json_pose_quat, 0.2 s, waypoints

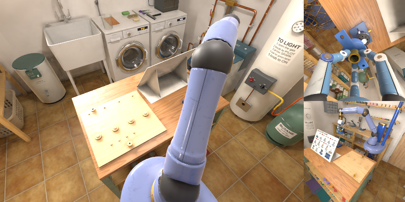R 391 -426 271, 0 1 -100, 53 -85 -1, 23, tips 0 -19 146, 17 11 147, -16 10 146. Base. Head -29 49. Camera 9 112 755, 58 -32 -75, -48 -88 0
{"arm": {"position": [0.391, -0.426, 0.271], "rotation": [0.006, -0.961, -0.276, -0.004], "gripper": 0.023, "thumb": [0.000, -0.019, 0.146], "index": [0.017, 0.011, 0.147], "middle": [-0.016, 0.010, 0.146]}, "base": [0.000, 0.000, 0.000], "head": [-0.499, 0.849]}

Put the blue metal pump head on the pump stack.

{"arm": {"position": [0.389, -0.450, 0.279], "rotation": [0.001, -0.960, -0.279, -0.004], "gripper": 0.008, "thumb": [0.000, -0.003, 0.139], "index": [-0.004, -0.003, 0.134], "middle": [0.002, -0.002, 0.136]}, "head": [-0.496, 0.849]}
